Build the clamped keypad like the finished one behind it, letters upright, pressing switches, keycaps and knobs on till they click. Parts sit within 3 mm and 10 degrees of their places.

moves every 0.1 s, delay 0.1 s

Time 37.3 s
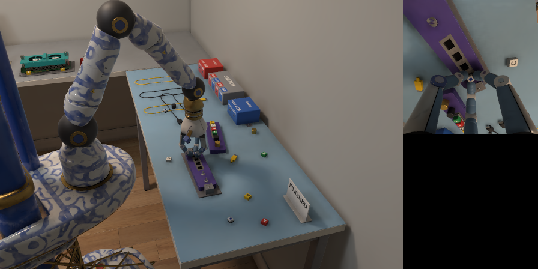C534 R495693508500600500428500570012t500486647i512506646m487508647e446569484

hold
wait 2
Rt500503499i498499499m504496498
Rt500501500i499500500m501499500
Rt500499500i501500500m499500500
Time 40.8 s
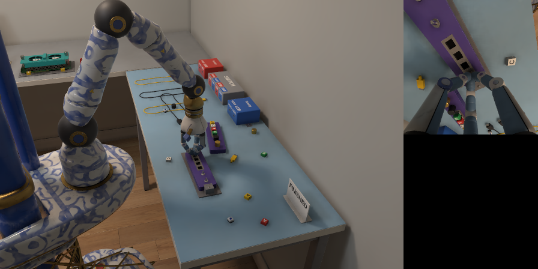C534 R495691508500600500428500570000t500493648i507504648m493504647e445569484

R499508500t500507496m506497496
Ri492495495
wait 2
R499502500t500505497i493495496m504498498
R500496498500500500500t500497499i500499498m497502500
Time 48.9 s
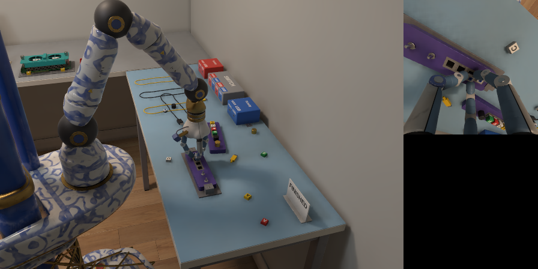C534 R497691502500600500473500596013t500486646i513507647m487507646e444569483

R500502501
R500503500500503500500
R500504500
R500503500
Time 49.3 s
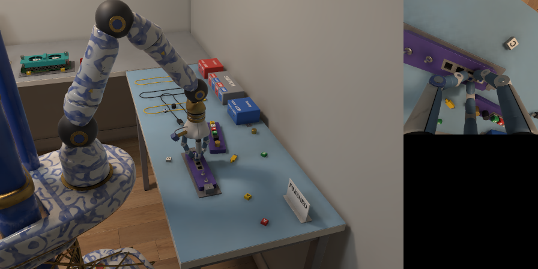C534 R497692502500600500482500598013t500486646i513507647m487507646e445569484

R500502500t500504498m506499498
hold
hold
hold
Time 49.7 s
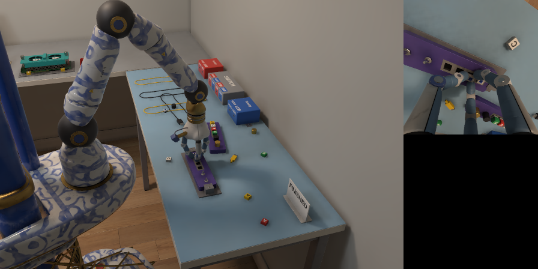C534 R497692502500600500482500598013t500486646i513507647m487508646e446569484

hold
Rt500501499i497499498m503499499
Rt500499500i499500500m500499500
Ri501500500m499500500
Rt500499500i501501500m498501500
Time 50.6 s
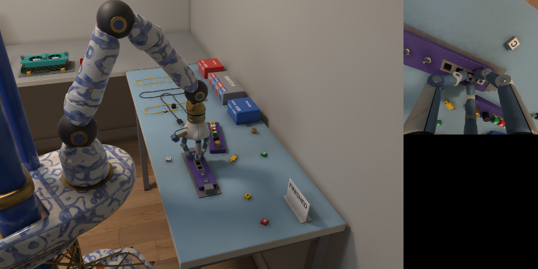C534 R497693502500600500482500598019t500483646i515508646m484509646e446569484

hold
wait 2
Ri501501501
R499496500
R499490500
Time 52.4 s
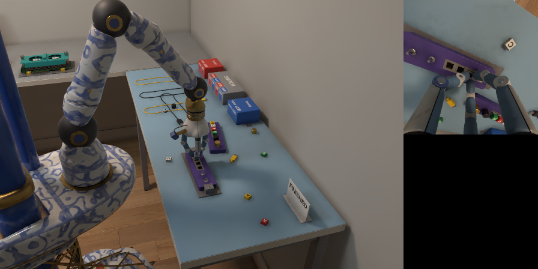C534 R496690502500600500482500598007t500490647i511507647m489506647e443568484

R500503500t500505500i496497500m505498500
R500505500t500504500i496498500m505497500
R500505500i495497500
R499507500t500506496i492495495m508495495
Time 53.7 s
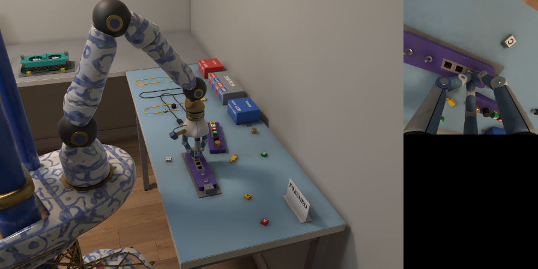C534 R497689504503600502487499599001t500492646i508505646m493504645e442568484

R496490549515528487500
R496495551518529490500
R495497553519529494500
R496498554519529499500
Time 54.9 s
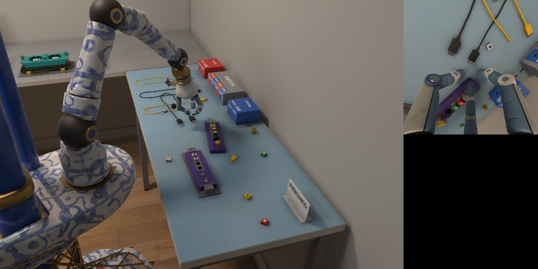C534 R493684571518596519591476535026t500479647i518510647m481511646e434575514

R499505544490524513500
R499508532491518509500
R499510521494512506500
R500508510498506503500
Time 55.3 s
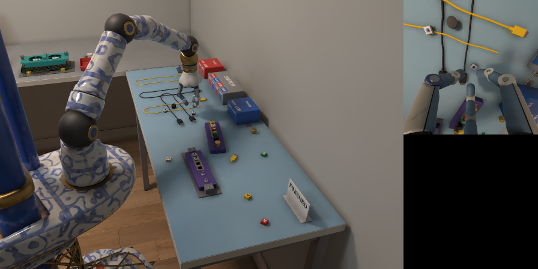C534 R492686588502600502600498503026t500479647i518510647m481511646e438592533

R501505504
hold
R500501500
hold
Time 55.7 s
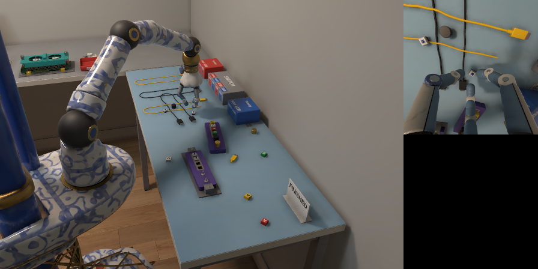C534 R492689591500600500600500497026t500479647i518510647m481511646e440597536

hold
hold
R502500499500501500500
R503501498500503500500
R503504497500504500500
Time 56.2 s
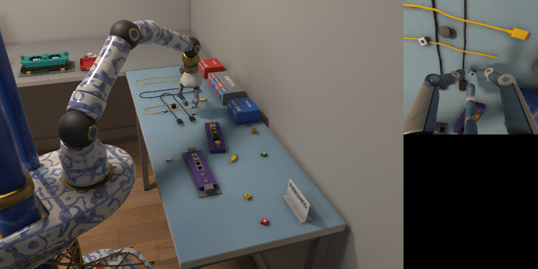C534 R492689591500600500600500497026t500479647i518510647m481511646e440597536

R503506496500504500500
R503509497500503500500
R503511498500502500500
R501512499
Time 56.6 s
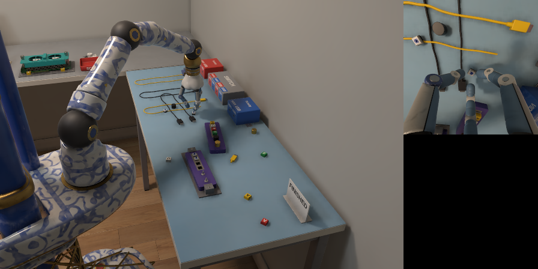C534 R494692590500600500600500491026t500479647i518510647m481511646e441598536

R500512500500501500500
R500511500
R500509500
R500506500
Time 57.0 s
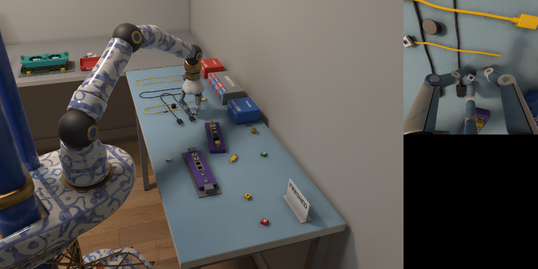C534 R494697590500600500599500490026t500479647i518510647m481511646e442600537

R500504500
hold
hold
Rt500499500
hold
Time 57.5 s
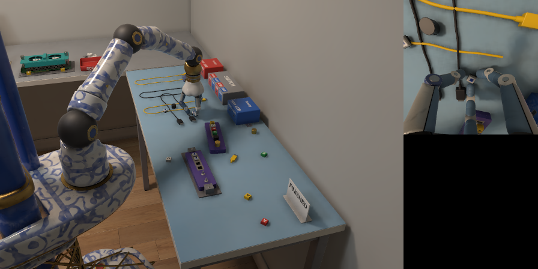C534 R494698590499600500599501490026t500479646i518510647m481511646e442601538

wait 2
R501500500t500503501i495497500m504498500
R501498500
Rt500504500i495497500m504498500
Rt500506500i495497500m504498500
R500499500i495497500m504498500
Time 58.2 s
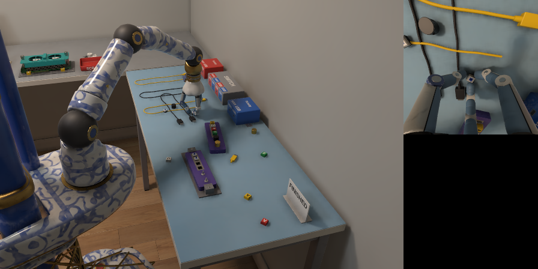C534 R494698590500600500599500490018t500482647i514508647m485509647e442601538

Rt500505500i499500500m500500499
Rt500501499i496499498m503499499
Rt500504498i492496496m507496497
Ri492495496m508496497
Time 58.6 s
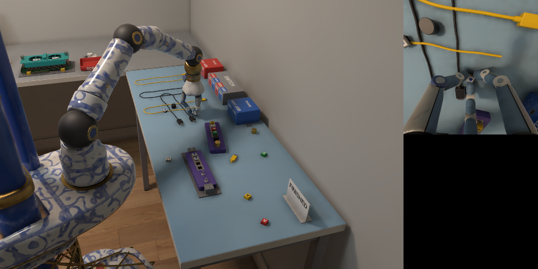C534 R494698590500600500599500490014t500487647i513507648m485509647e442600538

R500499500t500504498i493496496
R500497500
R500493499
R500483495501497499500i493498497
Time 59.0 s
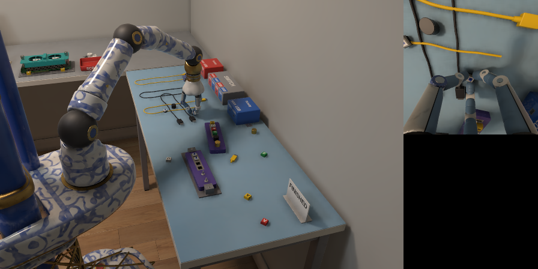C534 R494697590500600500599500490012t500487646i512506647m486507647e442600537

R501474488503493497500
R501474473508484492500
R502479458511476488500
R501486448510471484500
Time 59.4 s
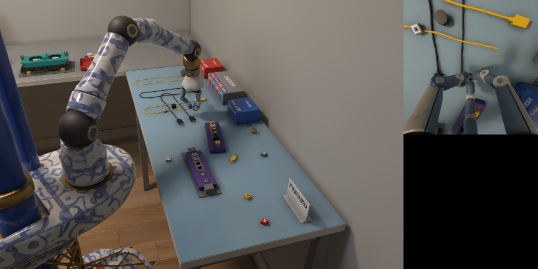C534 R495688582507599509599492506012t500487646i512506647m486507647e437584524

R501492446507470482500
R500495445502469482500
R501497444498470482500
R502499445494470484500
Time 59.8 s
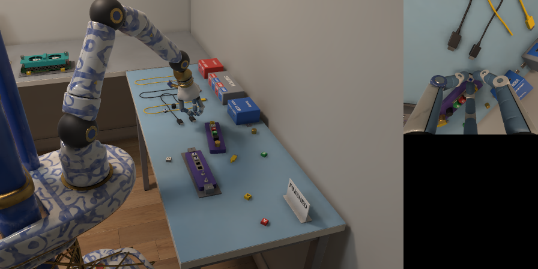C534 R495684562523594524585469541012t500487646i512506647m486507647e434572507

R503499444490470485500
R503499445487470489500m508498496
R503500445483470493500
R504501445481471497500
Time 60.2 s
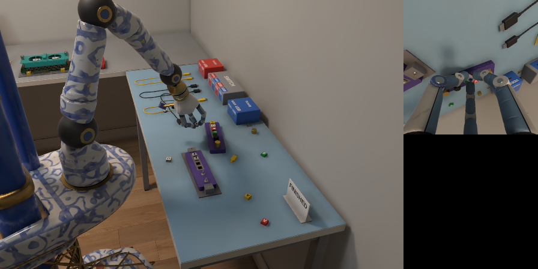C534 R496683539532591525551461577012t500487646i512506647m486507647e432566491

R504502446480471501500
R504502447481470506500
R505503449482470510500
R505505453485472513500
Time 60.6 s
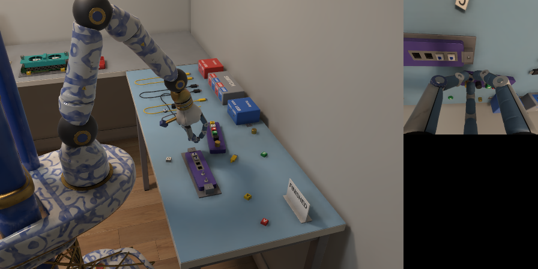C534 R497684516523596513511484598012t500487646i512506647m486508646e432564483

R504508459488476514500
R503512470492482511500
R502514482496489507500
R501512491498495504500
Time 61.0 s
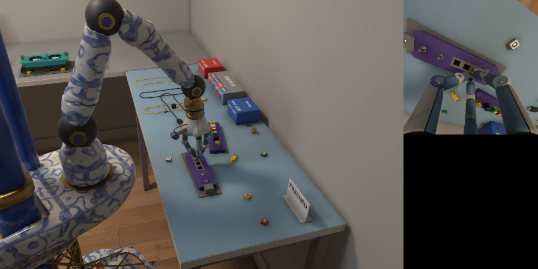C534 R498687498503600502477499597012t500487646i512506647m486508646e441567481

R501507497
hold
hold
hold
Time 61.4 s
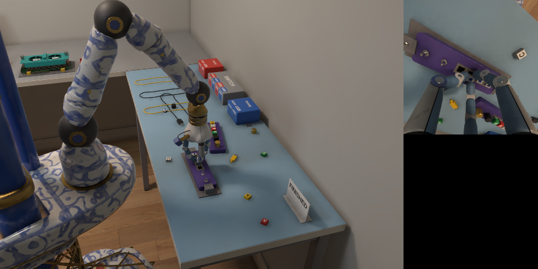C534 R498691496500600500473500596012t500487646i512506647m486508646e445568481

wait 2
R500501500500503500500
R500501500500506500500
R500502500
R500503500
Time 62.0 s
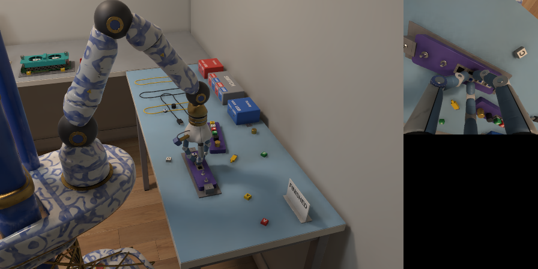C534 R498691496500600500477500597012t500487646i512506647m486508646e445568482

R500504500
R500504500
hold
hold
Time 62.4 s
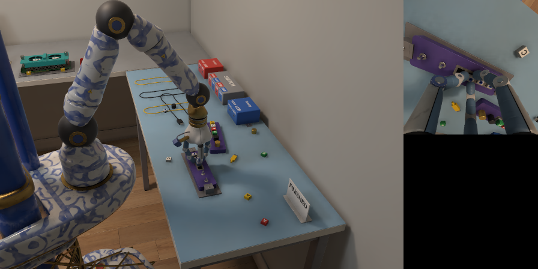C534 R498692496500600500478500598012t500487646i512506647m486508646e446569482

hold
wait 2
Rt500501500i496499499m504499499
Rt500501500i499500500m501500500
Rt500499500i501501500m499500500
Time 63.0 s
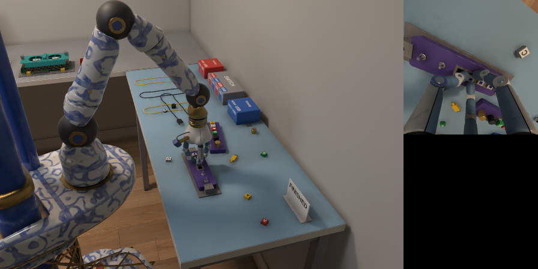C534 R498693496500600500478500598012t500487646i512506647m486508647e446569482

Rt500498500i502501500m499501500
Rt500497500i502501500m498501500
Rt500497500i503502500m498502500
Rt500497500i504502500m497503500
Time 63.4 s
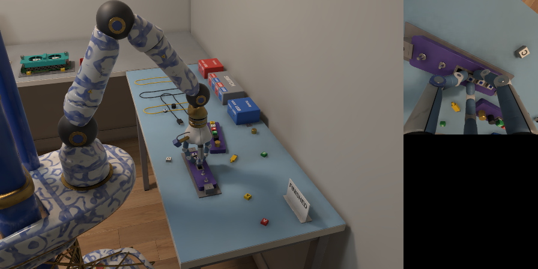C534 R498692496500600500478500598016t500485647i513507647m484508647e446569482

Ri504502500m497503500
Ri503502500m497502499
hold
Rm500499500
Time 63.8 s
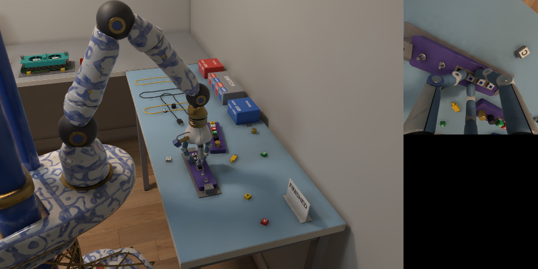C534 R498693496500600500478500598023t500482647i517509646m481511646e446569482

Rm502498500
hold
Rm502499500
R500496500i500500501
R500490500
R499489500t500499500
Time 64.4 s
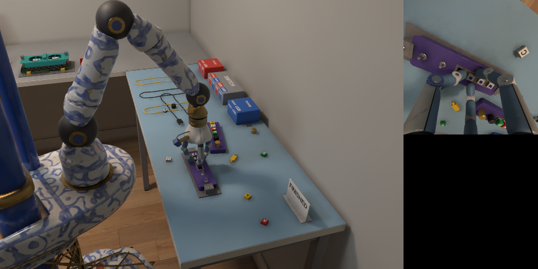C534 R498691496500600500478500598022t500482647i518510647m483510646e446569482

R500494500i499500500
R500498500i499500499
hold
hold
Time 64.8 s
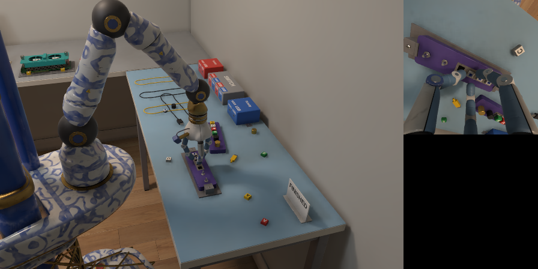C534 R498689496500600500478500598022t500481647i517509647m483510646e443568481

R500501500t500505500i496498500m504498500
hold
R500501500t500505500i496498500
R500501500t500505500i495497500m504498500
R500502500t500505500m504498500
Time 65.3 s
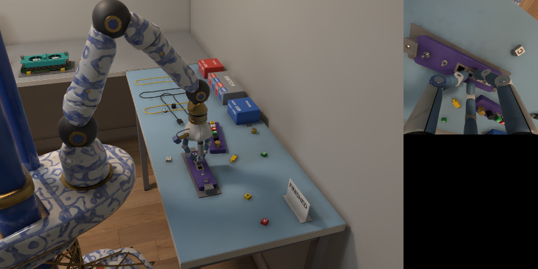C534 R498689496500600500478500598014t500486647i513508647m486508646e444568482

Rt500505500i495497500m504498500
R500502500t500505500i495497500m504498500
R500503500t500505500i495497500m504498500
R501505500t500504500i495497500m504498500
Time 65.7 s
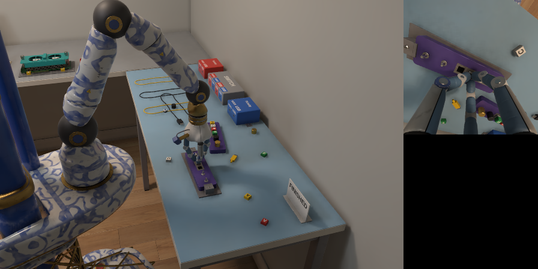C534 R498690496500600500478500598003t500492647i508505647m491506646e444568482

R501506500i498499499m504497500
R501507500t500503499i496498498m501499499
R501508500t500508495i490494494m507496495
R500508500t500508496
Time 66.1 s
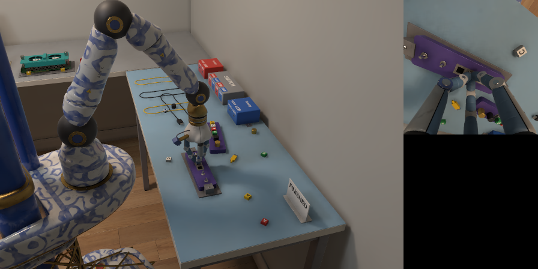C534 R498691496500600500478500598000t500493648i508504648m493504647e445569482

R501508500t500507496
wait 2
R501503500500501499500t500505497i492496496m504498498
R500497503500502498500t500497499i500500499m498502500
R495488518502506494500t500488500i508505500m490506501
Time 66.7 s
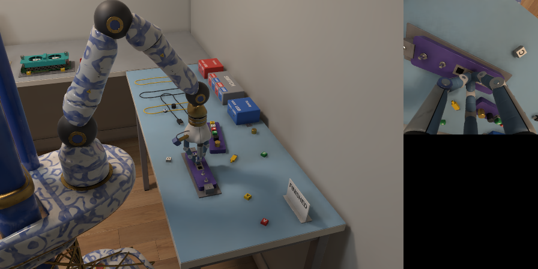C534 R498691496500600500478500598000t500494647i507504647m494503645e445569482

R487481534505510490500t500486500i511506500m488507501
R481484547509514487500
R479490555513517487500
R478495558516518490500
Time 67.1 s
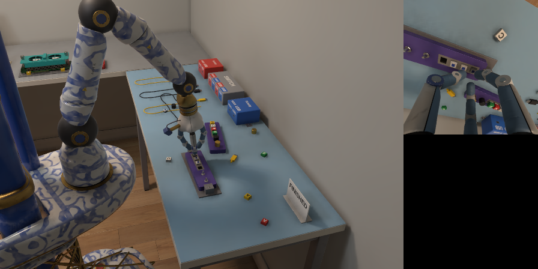C534 R494685509514599506492495600021t500481647i516509647m484509646e434565483

R477497559517517494500
R477498560517517498500
R477499560515517503500
R476500560512516508500
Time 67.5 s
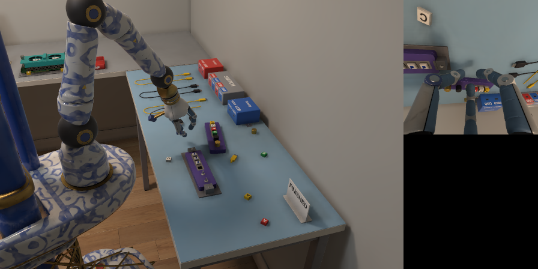C534 R485684534528594522516473595026t500479647i518510647m482510646e427564486

R476500561509516511500
R477500561504517513500
R477500562499517515500
R477502562495517515500
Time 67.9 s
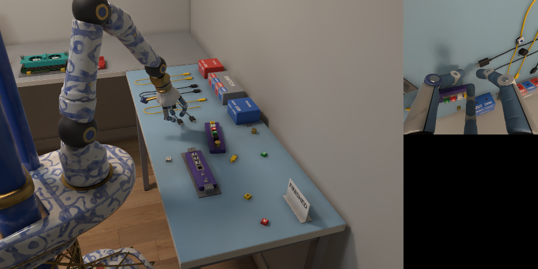C534 R476683559521594527542466584026t500479647i518510647m482510646e428566497

R478503559491517514500e502525551
R479503554489517512500e500530552
R481505548488515510500e501533548
R486508536490511507500e502530539
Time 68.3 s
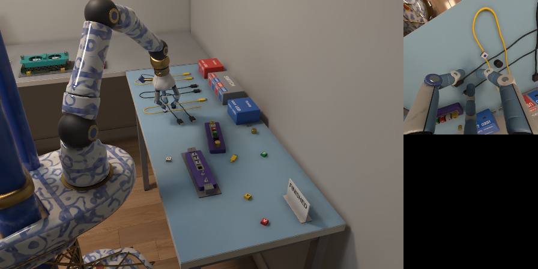C534 R466685584507599511567487573026t500479647i518510647m482510646e429576518

R491510524494507504500
R495508512497503502500
R499506504
hold
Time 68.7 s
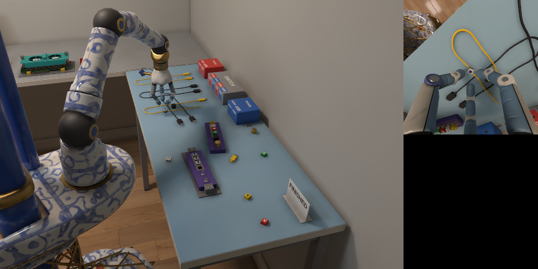C534 R461688595500600499576500565026t500479647i518510647m482510646e430587531

R500501499501500500500
hold
hold
hold
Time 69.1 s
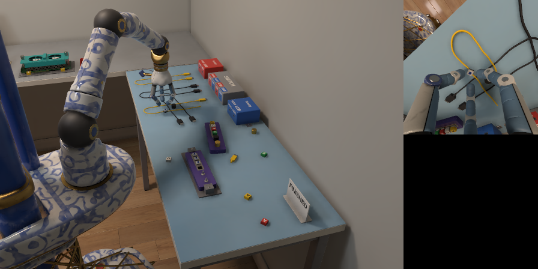C534 R461689595500600500576500565026t500479647i518510647m482510646e430587531

R502505499500498500500
R503511497500495500500
R504515497500494500500
R503516498500495500500
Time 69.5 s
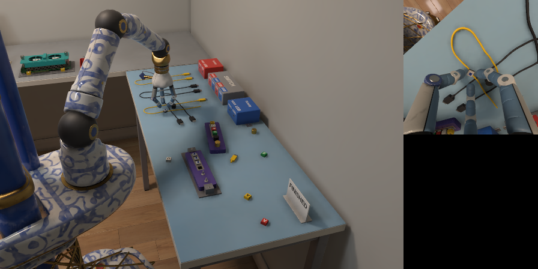C534 R462692594500600500573500568026t500479647i518510647m482510646e431588531

R501515499
R500512499
R500508499
R500504500
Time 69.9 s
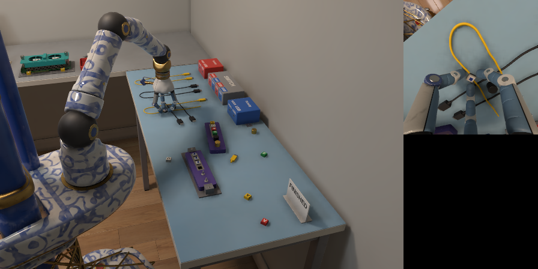C534 R463698594500600500571500571026t500479647i518510647m482510646e432590533

R500501500
R500501500
hold
Ri501501500
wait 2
R501499501t500505500i496498500m504498500
R501498501
Rt500505500i496497500m504498500
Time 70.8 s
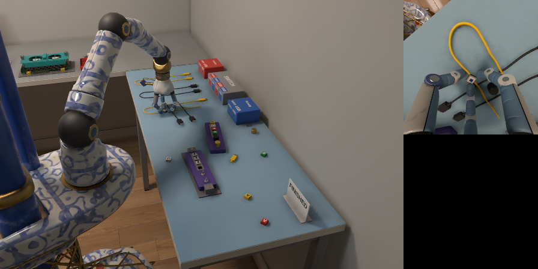C534 R463698594500600500571500571022t500482647i517510647m483510646e433590534

Rt500505500i496497500m504498500
Rt500505500i496497500m504498500
Rt500501500i499500500m501500500
Rt500503498i495497497m505497497
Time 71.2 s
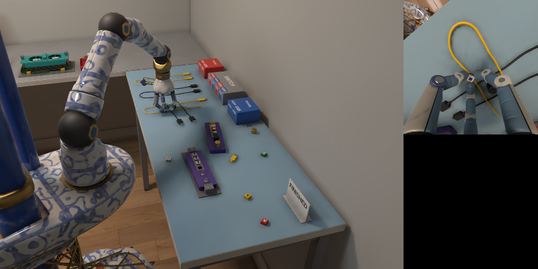C534 R463698594500600500571500571014t500486647i514508647m486508647e433590533

Rt500504497i493497496m506496496
hold
R500499500i494497497m505498497
R500497500t500503499
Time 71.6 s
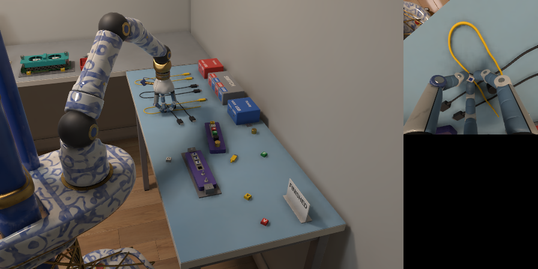C534 R463698594500600500571500571013t500487646i513507646m486507646e433590533

R501492499
R503482494502498499500
R506474486504496498500
R512474470508492495500
